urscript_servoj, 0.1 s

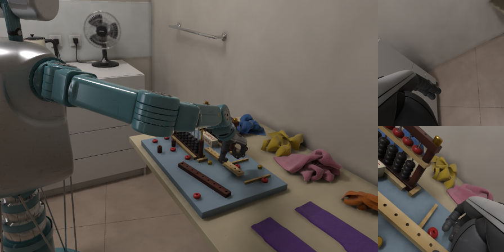R joints 83 89 -92 96 65 -40 44, 484 -548 864, 2 7 -100, 93 -38 -1, 23, tips 16 20 106, 17 72 108, 6 44 72. L joints -24 45 20 144 38 -80 26, 317 345 825, -14 0 -99, -99 0 14, 96, tips 15 12 123, 21 -106 124, 4 -106 125. Torso joints 259. Base. Camera -330 -959 1385, 74 54 -40, 61 -79 4
servoj([1.4551, 1.5530, -1.6091, 1.6744, 1.1390, -0.6926, 0.7716]) # right
rq_move(195) # right
set_thumb([0.016, 0.020, 0.106]) # right
set_index([0.017, 0.072, 0.108]) # right
set_middle([0.006, 0.044, 0.072]) # right
servoj([-0.4256, 0.7875, 0.3536, 2.5061, 0.6714, -1.3967, 0.4493]) # left
rq_move(0) # left
set_thumb([0.015, 0.012, 0.123]) # left
set_index([0.021, -0.106, 0.124]) # left
set_middle([0.004, -0.106, 0.125]) # left
set_torso([0.259])
set_base([0.000, 0.000, 0.0000])

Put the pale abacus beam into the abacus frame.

servoj([1.4505, 1.4599, -1.5925, 1.7577, 0.8987, -0.8658, 1.0069]) # right
rq_move(194) # right
set_thumb([0.016, 0.020, 0.107]) # right
set_index([0.016, 0.073, 0.108]) # right
set_middle([0.006, 0.044, 0.075]) # right
servoj([-0.4266, 0.7871, 0.3546, 2.5073, 0.6715, -1.3966, 0.4493]) # left
set_base([0.000, 0.000, -0.0001])
